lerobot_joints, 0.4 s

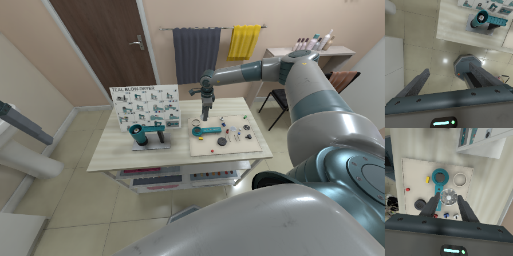R joints 88 49 -109 95 -94 69 -23, 617 -335 970, 0 0 -100, 94 -34 0, 57. L joints -26 131 33 123 121 -72 49, 463 328 1275, 0 0 -100, 0 -100 0, 128. Torso joints 857. Base. Head -24 52. Camera 124 -31 1575, 56 -25 -79, -40 -91 0
{"right_j1.pos": 88.1, "right_j2.pos": 48.8, "right_j3.pos": -109.5, "right_j4.pos": 95.1, "right_j5.pos": -93.6, "right_j6.pos": 69.4, "right_j7.pos": -23.0, "right_grip.pos": 44, "left_j1.pos": -25.8, "left_j2.pos": 130.5, "left_j3.pos": 33.2, "left_j4.pos": 122.9, "left_j5.pos": 121.4, "left_j6.pos": -71.9, "left_j7.pos": 48.5, "left_grip.pos": 100, "t1.pos": 857.0, "forward.pos": 0.0, "left.pos": 0.0, "turn_left.pos": 0.0, "pan.pos": -23.8, "tilt.pos": 51.9}

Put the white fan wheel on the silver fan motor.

{"right_j1.pos": 89.2, "right_j2.pos": 37.6, "right_j3.pos": -106.6, "right_j4.pos": 95.3, "right_j5.pos": -92.4, "right_j6.pos": 73.1, "right_j7.pos": -12.1, "right_grip.pos": 37, "left_j1.pos": -25.9, "left_j2.pos": 130.4, "left_j3.pos": 33.0, "left_j4.pos": 123.1, "left_j5.pos": 121.2, "left_j6.pos": -71.6, "left_j7.pos": 48.7, "left_grip.pos": 100, "t1.pos": 859.3, "forward.pos": 0.0, "left.pos": 0.1, "turn_left.pos": 0.0, "pan.pos": -23.8, "tilt.pos": 51.9}
